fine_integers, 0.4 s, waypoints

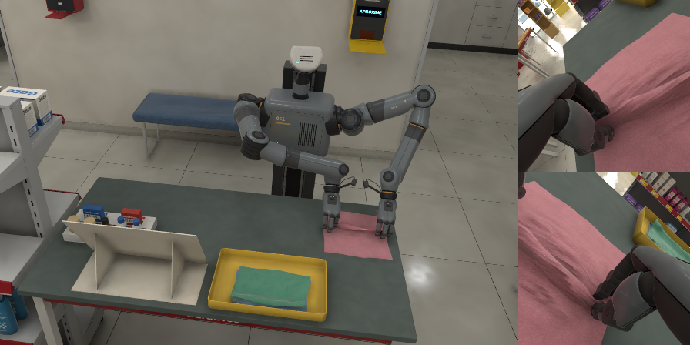R 375 194 16, 1 1 -100, 100 6 1, 10, tips 17 31 123, 23 47 124, 6 70 124, -13 53 121. L 372 377 17, 1 -1 -100, -100 -5 -1, 3, tips 18 -40 121, 24 -56 124, 6 -62 125, -13 -55 121. Base. Camera 1846 94 1200, -83 -12 -55, -17 98 4
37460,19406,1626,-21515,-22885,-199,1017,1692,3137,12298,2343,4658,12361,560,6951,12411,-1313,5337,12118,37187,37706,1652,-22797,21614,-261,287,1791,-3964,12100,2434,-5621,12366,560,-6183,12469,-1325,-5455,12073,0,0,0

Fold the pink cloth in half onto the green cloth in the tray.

37630,19374,1397,-21556,-22913,-198,0,2083,6262,11003,2243,2958,11461,560,6029,12103,-1335,5274,12112,36903,37761,1308,-22917,21652,-189,0,2096,-6278,11094,2334,-4321,11766,560,-4983,12069,-1325,-5352,12072,3,0,1
